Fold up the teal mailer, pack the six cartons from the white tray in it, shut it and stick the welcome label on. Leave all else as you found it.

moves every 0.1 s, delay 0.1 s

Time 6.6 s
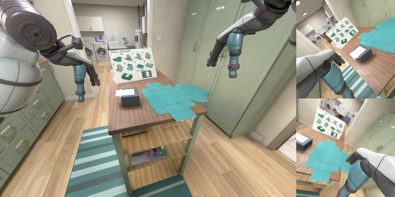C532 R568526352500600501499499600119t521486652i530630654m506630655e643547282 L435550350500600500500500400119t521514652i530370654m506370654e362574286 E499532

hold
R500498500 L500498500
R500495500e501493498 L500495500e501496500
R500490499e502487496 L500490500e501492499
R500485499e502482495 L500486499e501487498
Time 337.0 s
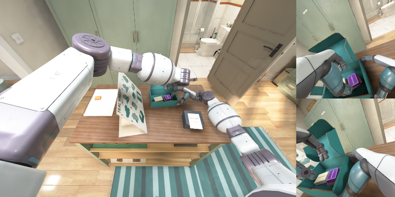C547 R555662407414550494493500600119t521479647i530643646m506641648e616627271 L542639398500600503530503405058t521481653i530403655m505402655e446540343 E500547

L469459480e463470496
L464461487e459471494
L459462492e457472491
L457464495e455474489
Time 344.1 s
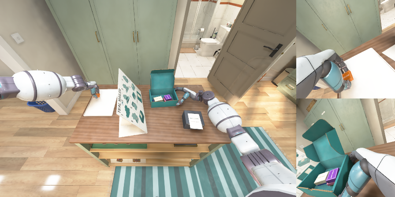C547 R555661407414550494493500600119t522478647i530642646m506641648e616627271 L391653410500600503514503401031t521469653i530418655m505417655e346543292 E500547

L502445496e490475485
L503444494499499499500e490477484
L503447491e490480483
L505446490499499500500e491481483
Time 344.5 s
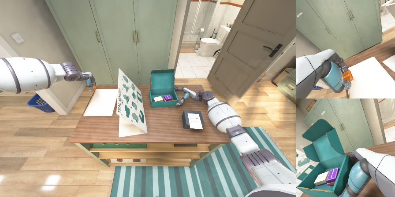C547 R555661407413550494493500600119t521479646i530642646m506641648e616627271 L391630408500600503515503401031t521469653i530418655m505417655e341534285 E500547

L509445488500499500500e492482484
L514448487499498500500e494483487
L519450486499498500500e497484491
L526452486e499484494
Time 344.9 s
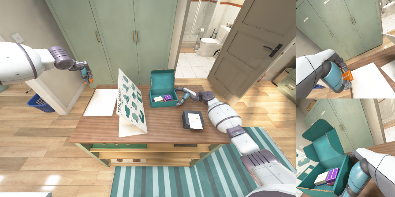C547 R555661407414550494493500600119t521479646i530642646m506641648e616627271 L396608402500600503517503401031t521469653i530418655m505417655e339527279 E500547

L532457486499499500500e502484500
L538463486499498500500e506485507
L544468487499498500500e509484512
L549471488499498500500e513483517
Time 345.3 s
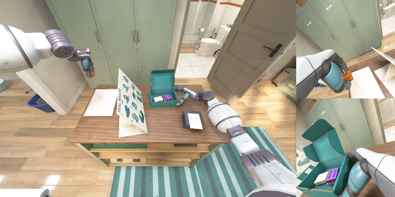C547 R555661407414550494493500600119t521479646i530642646m506641648e616627272 L409594397500600503519503402031t521469653i530418655m505417655e339523280 E500547

L552478489499498500500e517483523
L553482490e520483526
L554486491499498500500e523484529
L555489492500498500500e526484531
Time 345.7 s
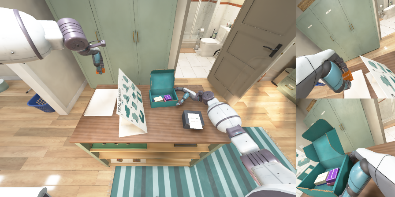C547 R555661407414550494493500600119t521479646i530642646m506641648e616627272 L432584392500600503522503402031t521469653i530418655m505417655e348514291 E500547

L555493493500498500500e529485532
L555499494499498500500e532488534
L556501496e536489535
L556507497500499500500e539492536
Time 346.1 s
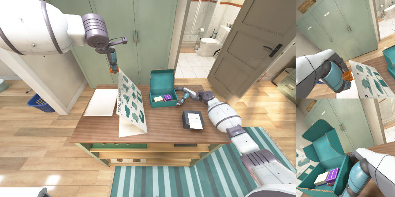C547 R555661407414550494493500600119t521479646i530642646m506641648e616627272 L455583389500600502525502403031t521469653i530418655m505417655e361509305 E500547

L555511497500498500500e540496535
L553515498500498500500e542499534
L552519498e543503533
L550524499500499500500e544507532
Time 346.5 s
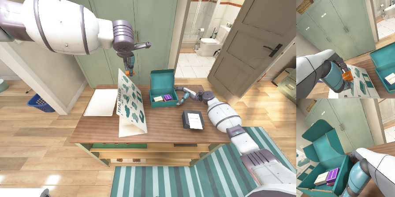C547 R555661407414550494493500600119t521479646i530642646m506641648e616627272 L478589387499600502527502404031t521469653i530418655m505417655e379508319 E500547

L548529499500498500500e543511530
L545531499e543514527
L542536499501499500500e541518524
L539539500e540521522
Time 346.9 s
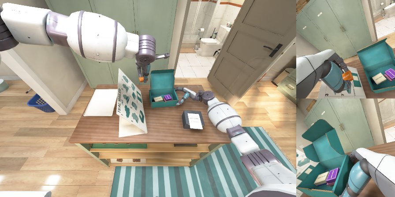C547 R555661407414550494493500600119t521479646i530642646m506641648e616627272 L497602387499600502529502404031t521469653i530418655m505417655e397514331 E500547

L536542502500499499500e539524520
L534544504e537528518
L530545509e535530515
L527546513501500500500e534530513
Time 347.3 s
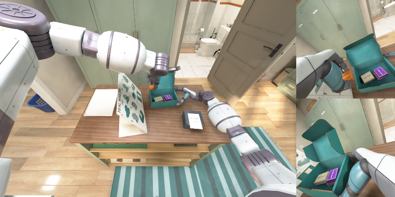C547 R555661407414550494493500600119t521479646i530642646m506641648e616627272 L511620388500600501530501405031t521469653i530418655m505417655e413525338 E500547

L522547518e531531510
L519546522e528532508
L514539525e523528505
L509532523e518523504
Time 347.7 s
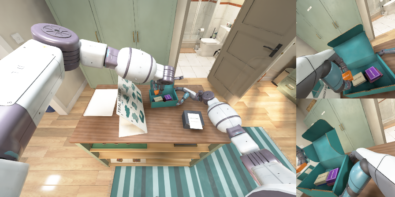C547 R555661407414550494493500600119t521479646i530642646m506641648e616627272 L520639397499600501530501405031t521469653i530418655m505417655e426537342 E500547

L503518515
hold
L498499501
hold
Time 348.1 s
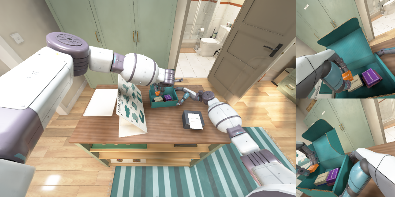C547 R555661407414550494493500600119t521479646i530642646m506641648e616626271 L521643400500600502530502405031t521469653i530418655m505417655e428540342 E500547

hold
hold
L502519500
L503538500500499500500e511524500
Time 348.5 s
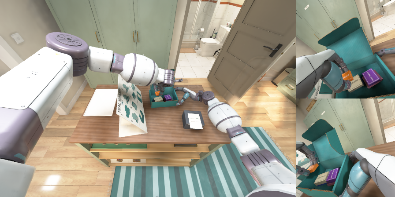C547 R555661407414550494493500600119t521479646i530642646m506641648e616627272 L521645401500600502530502405031t521469653i530418655m505417655e428542342 E500547

L502542499500499500500e512526500
L501526501e507516500
L500513500
Lt501490498i499507498m501504498
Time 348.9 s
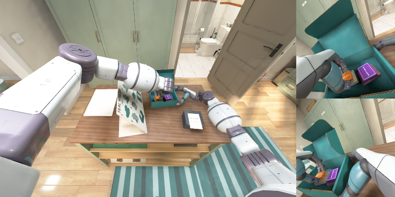C547 R555661407414550494493500600119t521479646i530642646m506641648e616627271 L522658400500600502531502405031t521469653i530418655m505417655e431549342 E500547

Lt500497500i500502500m500501500
Lt500501500i500499500m500499500
L500501500
Lt500501500i500499500m500499500
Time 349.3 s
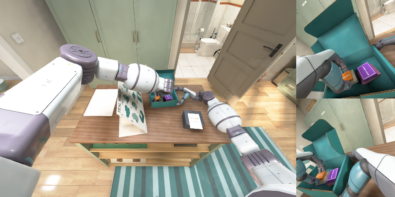C547 R555661407414550494493500600119t521479646i530642646m506641648e616627271 L522658400500600502531502405034t521471654i530417655m506416655e432550342 E500547

Li500499500m500499500
Lt500503500i500497500m500497500
Li500497500m500497500
hold
Lt500499500i500498500
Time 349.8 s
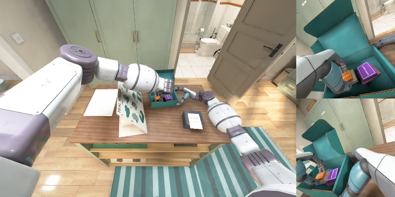C547 R555661407414550494493500600119t521479646i530642646m506641648e616627271 L522658400500600502531502405040t521473654i530413655m505413655e432550342 E500547

hold
L500499500t500501499i500496499m500497499
hold
Lt500502500m500497500
L500499500
L500492499
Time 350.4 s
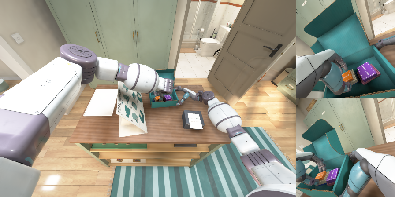C547 R555661407414550494493500600119t521479646i530642646m506641648e616627271 L522658400500600502531502405044t521474653i530409654m505410654e432550342 E500547

L500483499
L501471499e496481500
L503463498e497476500
L509455496e499472500
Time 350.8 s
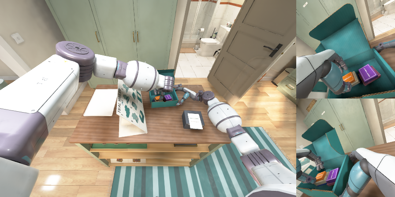C547 R555661407414550494493500600119t521479646i530642646m506641648e616626272 L522649400500600503531503405045t521475653i530409654m505409655e430543342 E500547

L513452493t500501500i500499500m500499500e501472501
L515449493498501500500e503471500
L516447495497502500500e503471499
L516446498497503500500t501502500i500499500m500499500e503470498
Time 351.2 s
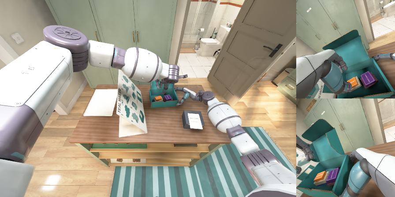C547 R555661407414550494493500600119t521479646i530642646m506641648e616627272 L527629398500600502530502405046t521475653i530408654m505408655e430531342 E500547

L515449499497504500500e503473498
L514448504496504499500t500502500i500498500m500498500e503474497
L513448510496505499500t500501500i500499500e503476497
L510452521496505499500t500502500i500498500m500498500e505481497
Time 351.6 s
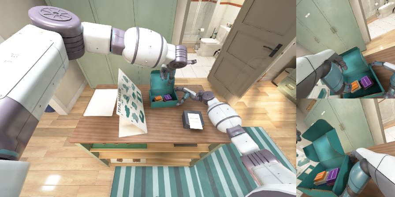C547 R555661407414550494493500600119t521479646i530642646m506641648e616627272 L533607398501600497525497403049t521477653i530407654m505407655e431520341 E500547

L506461531495505499500t500501500e507489499
L502470543496505499500t500502500i500498500m500498500e510495500
L498482550496505499500e513504502
L495492553497504499500e517511503
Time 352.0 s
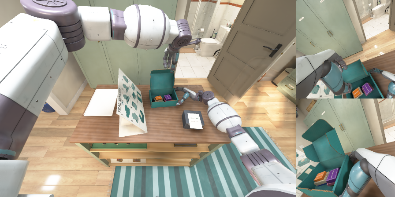C547 R555661407414550494493500600119t521479646i530642646m506641648e616627272 L536593410501600492518491402052t521478653i530405654m505405655e434517341 E500547

L494498554497504498500e520515503
L494510552498503499500e525520503
L493520547499503499500e526524504
L496529531
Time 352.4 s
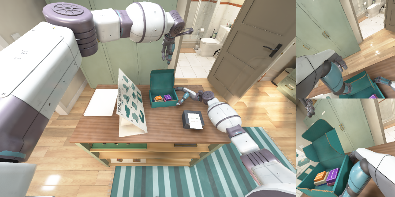C547 R555661407414550494493500600119t521479646i530642646m506641648e616627272 L534593434502599485512484402054t521479653i530405654m505404655e447526343 E500547

L497530517
L498528505
L498523500501500500500
L499512499
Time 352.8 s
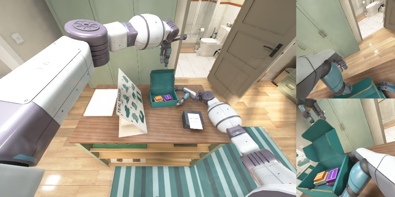C547 R555661407414550494493500600119t521479646i530642646m506641648e616627271 L533605440502599485511484402054t521479653i530405654m505404655e449533343 E500547

hold
hold
hold
hold
L500500499
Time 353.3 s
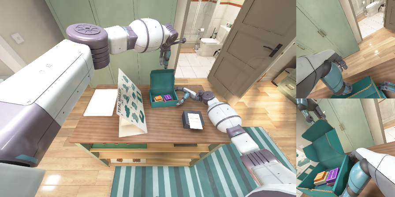C547 R555661407414550494493500600119t521479646i530642646m506641648e616627272 L532607440502599485511485402054t521479653i530405654m505404655e449534343 E500547

hold
L500500499
hold
hold
hold
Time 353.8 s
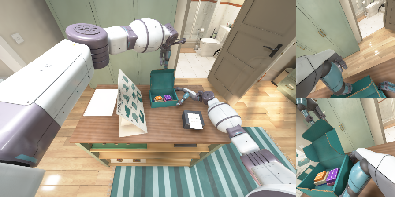C547 R555661407414550494493500600119t521479646i530642646m506641648e616627272 L532607440502599485511485402054t521479653i530405654m505404655e449534343 E500547

L501503494
L502506487500501500500
L502507479e486495500
L502505474499500500500e484492500
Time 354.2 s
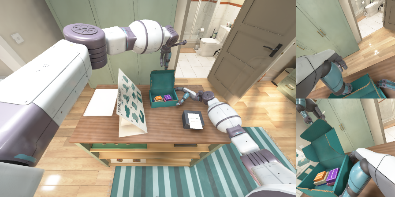C547 R555661407414550494493500600119t521479646i530642646m506641648e616627271 L533608436502599485510485402054t521479653i530405654m505404655e447534343 E500547

L504503471e485493499
L504505469498500500500e485496499
L504505470e486496499
L503508470498500500500e488498499
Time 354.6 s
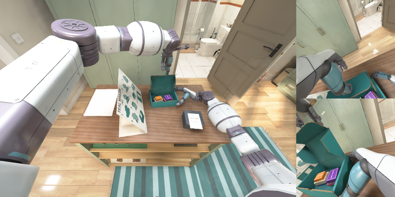C547 R555661407414550494493500600119t521479646i530642646m506641648e616627272 L534610422502599484510484402054t521479653i530405654m505404655e439531343 E500547

L503513471e490501500
L504513472498500500500e491502500
L504516473t500501499e492504500
L503517474e493505499
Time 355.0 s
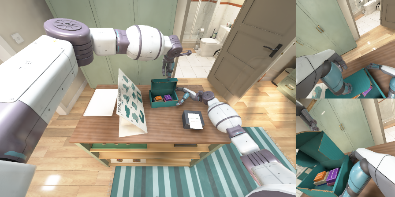C547 R555661407414550494493500600119t521479646i530642646m506641648e616627271 L536616410502598483510482402054t521479653i530405654m505404655e435531342 E500547

L503519475500500500500t500501500e495506499
L503521476502500500500e496506500
L503525477505500501500
Rt502508503 L502525480508500501500
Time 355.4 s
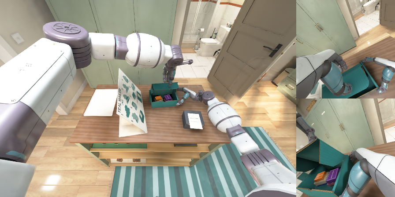C547 R555662407414550494493500600119t521479646i530642646m506641648e616627272 L537624400502599486510486402055t521480653i530405654m505404655e433534343 E500547

L502515489507501501500
Lt501500500
L500501500
hold
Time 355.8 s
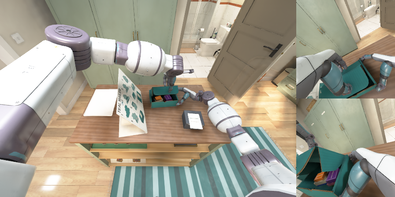C547 R555661407414550494493500600119t521479646i530642646m505641648e616627272 L537628397501600492509492401055t521480653i530405654m505404655e432535343 E500547

L500502499501499500500
L500506498505499501500
L500512497510500501500t501499500
L500516496513501502500e505504500
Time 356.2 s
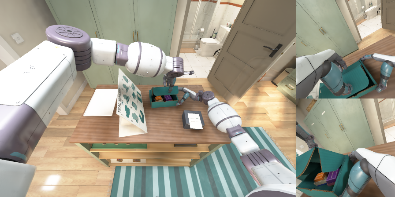C547 R555661407414550494493500600119t521479646i530642646m505641648e616627272 L537630397501600496510496401055t521481653i530405654m505404655e433535343 E500547

L500516496514500502500e507504501
L501515496515500502500e509506501
L501516496514500502500t500498500e509510501
L501509498509500501500
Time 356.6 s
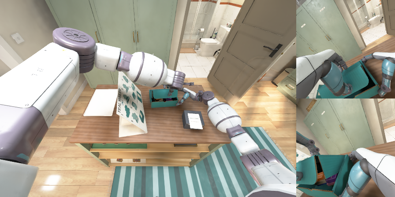C547 R555661407414550494493500600119t521479647i530642646m505641648e616627272 L537636396498598518510518402056t521481653i530405654m505404655e436539343 E500547

Lt501497500
hold
L500501501501500500500t501496500
hold
hold
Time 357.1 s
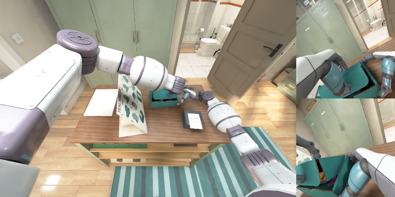C547 R555661407414550494493500600119t521479647i529642646m505641648e616627272 L537637396498598521510521403056t521481653i530405654m505404655e436539343 E500547

hold
L500505503501500500500t501496501
L500508504502500500500
L499510504503500500500
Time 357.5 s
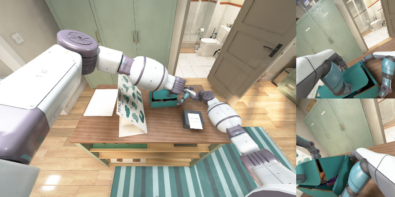C547 R555661407414550494493500600119t521479647i529643646m505641648e616627272 L537638396498598522510522403055t521480654i530405654m505404655e437541343 E500547

L500508503503500501500e500514500
L500506501t502495499
L500504501501500500500
hold
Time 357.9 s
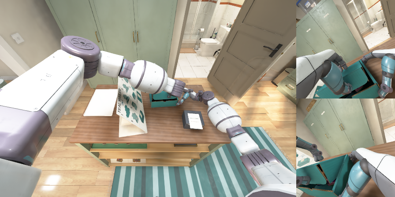C547 R555661407414550494493500600119t522479647i529643645m505642648e616627271 L537641396498597524509524403054t521480654i530405654m505404655e436544343 E500547

hold
Rt500508503m501495501 L500504500
L500508498
L500511497499500500500
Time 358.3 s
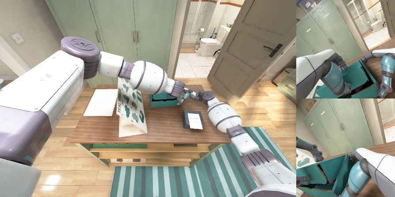C547 R555661407414550494493500600119t521479647i529643645m505642648e616627272 L537641396498597524509524403054t521479653i530405654m505404655e436544343 E500547

L500511497497500500500
hold
R500500500500500500500 L500505500t501496500m501502500
hold
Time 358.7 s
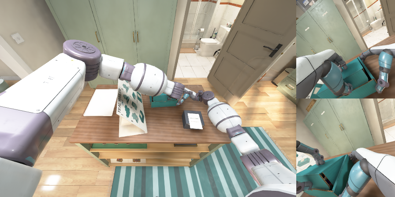C547 R555661407414550494494500600119t521479647i529643645m506642648e616627272 L537644395498598522509522403056t522480653i530405654m505403654e437547343 E500547

Lm501503500
Lt500494499
L500502500498500499500
L500505499493500499500t499493499m500503500
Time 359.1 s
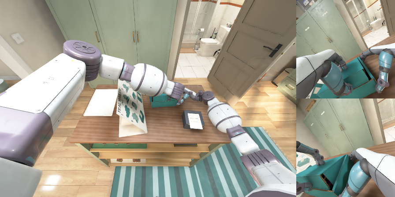C547 R555661407413550495494500600119t521479647i529643645m506642648e616627272 L537644395498598522509522403057t522481654i530405654m506403654e436547343 E500547

L501508498487500498500t499495499m500502500e497500499
L501508499484500498500t500495500i499502500e496500499
L500506501484500498500t500495500i499503500e496501500
L500506501484500498500e496504500
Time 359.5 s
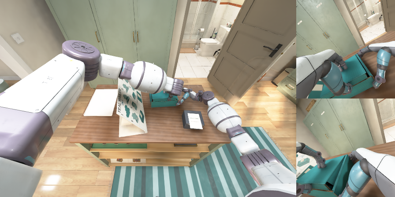C547 R555661407414550495494500600119t521479647i529643645m506642648e616627272 L537647394499600508510508401055t522479653i530405654m506402655e436547343 E500547

L500504501486500498500i500503500m500503500e497503500
L500501501492500498500t500504500i500499500m500501500
Li501498500m500499500
L500502499499500500500i501497500m500499500
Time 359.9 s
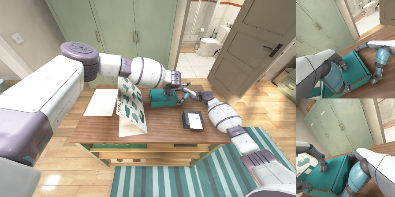C547 R555661407414550494494500600119t521479647i530643646m506641648e616627271 L537648393501599490510490401050t522477653i529406654m506405655e434548342 E500547

hold
hold
Li500498501
Rt500506502i500496502m500497501 L500499500
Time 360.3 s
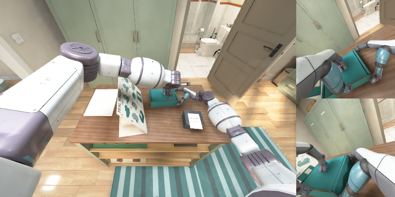C547 R555661407413550494494500600119t521479647i529643646m506641648e616627271 L537648393501599489510489401054t522479653i530405654m506405655e435548343 E500547

Rt500502500i500499500m500499500 L500491500
Rt500499500i500501500m500501500 L499484501500502500500i500498500
Rt500499499i500501499m500501499 L498482503500506500500i500500499
Rt500501500 L496487504500510500500t500499500i500502499
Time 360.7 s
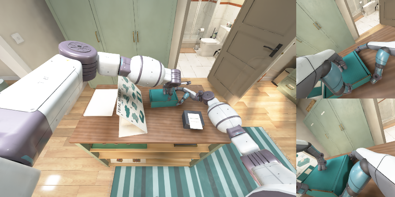C547 R555661407413550494494500600119t521477646i529644645m506642648e616627271 L537644393501599490508490401055t522480653i530403655m506405655e432545342 E500547

Rt500501500 L495491506501514499500t500496500i500504500m500501500e485491498
R504499500t505497499i500502498m500502498 L494493508501517499500t500498500i500501500m500502500e482491498
R514494501t503492496i500506495m500507495 L494493509501518499500m500501500e482493497
R525488501t500494496i500502498m500502498 L493496508501518499500t500495500i500503500m500503500e481496497
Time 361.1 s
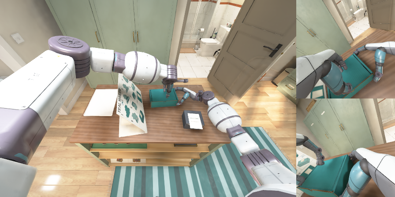C547 R556661407414550494493500600119t523476645i529645643m506644646e617626271 L535640396499600491486491401051t522477653i530406655m506406655e426542342 E500547

R527475501t494495497i500503498m500503498 L493495508501519498500t500499500i500502500m500502500e481495497
R525464498t498501501i500498502m500497502 L493495508501519498500i500501500m500501500
R521454496t500502502i500496504m500496503e526480496 L493495508501518499500t500495499i500503499m500502499
R518451493501501499500t502505503i500493505m500495504e528478491 L493494508501518499500t500499500i500501500m500502500
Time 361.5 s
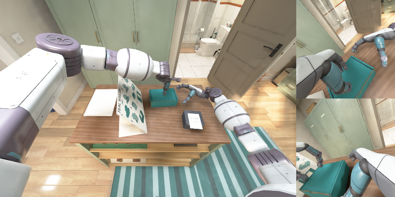C547 R567649406414550495494500600119t520471643i529648642m506646644e625620270 L532638399499600493460493408047t522476653i530408654m506408654e419540341 E500547

R511465480504504494500i501494504m500495503 L493494508501519499500m500501500
R504480467508508489500t500504502i500493504m500494504 L493495508501519498500t500495499i500503500m500502500
R500488460510510487500t500506503i500492505m500492505 L493496508500518498500t500499500i500501500m500501500
R500486460511510488500t500508505i500490507m500495504 L493494508501518499500t500498500i500504500m500504500
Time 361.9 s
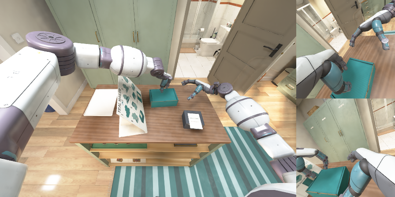C547 R571637398420560505501493600119t522476646i530639648m506639649e640612254 L530636403498600495437495422041t522472653i530410654m506410654e415540340 E500547

R500487461510509488500t500508505i500489506m500493504 L494492509501518499500t500498500i500501500m500501500e493500498
R499490462510508488500t500506504i500489504m500492503e522483457 L493496508501518499500t500501500i500500501e493505498
R497489463510508488500t500507503i500489502m500490502e508500457 L493496509501518499500t499499500i500502500m500502500e493511498
R496489463510509488500t500508503i500491501m500489501 L493495509501518499500t500497500m500502500e494516498
